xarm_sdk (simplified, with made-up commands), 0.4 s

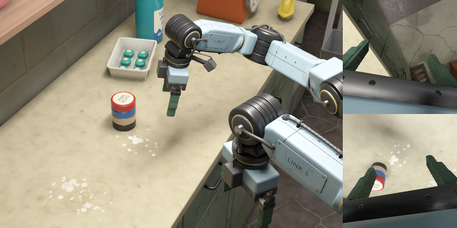R 329 -542 176, 13 -8 -99, 34 94 -3, 94. L 419 -49 289, 0 0 -100, 0 100 0, 110. Camera 881 540 1078, -36 -70 -62, -90 44 2
right.set_servo_cartesian([329.4, -542.3, 175.9, -178.1, 8.4, 160.4])
right.set_gripper_position(726)
left.set_servo_cartesian([419.0, -48.6, 289.0, -180.0, 0.0, -179.9])
left.set_gripper_position(850)

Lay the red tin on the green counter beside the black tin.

right.set_servo_cartesian([370.3, -639.9, 156.2, -178.4, 15.3, 145.5])
